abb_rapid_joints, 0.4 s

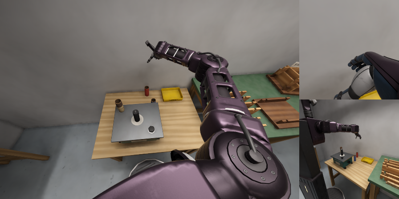R joints 83 46 -90 66 48 -48 107, 708 -321 437, 50 33 -80, 55 -83 0, 70, tips 13 -2 105, 18 81 106, 3 80 105, -11 81 102, -23 81 89. Torso joints 818. Base. Head -25 53. Camera 119 -34 830, 54 -25 -80, -42 -91 0
MoveAbsJ [83.3,46.0,-89.6,66.1,48.0,-48.3,106.8], vmax, fine, tool0;
g_MoveTo 69.8;
Set_thumb [12.6,-1.7,104.7];
Set_index [17.6,80.8,105.9];
Set_middle [3.5,80.5,105.4];
Set_ring [-10.6,80.6,102.3];
Set_little [-23.5,81.3,89.3];
Set_torso [817.8];
Set_base [0.0,0.0,0.0];
Set_head [-24.9,53.2];

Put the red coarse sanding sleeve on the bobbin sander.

MoveAbsJ [83.5,46.0,-89.6,66.0,48.2,-48.4,106.7], vmax, fine, tool0;
Set_thumb [12.7,-1.6,104.7];
Set_middle [3.5,81.1,105.4];
Set_ring [-10.6,80.7,102.3];
Set_little [-23.5,80.9,89.2];
Set_torso [770.9];
Set_base [0.0,0.1,0.0];
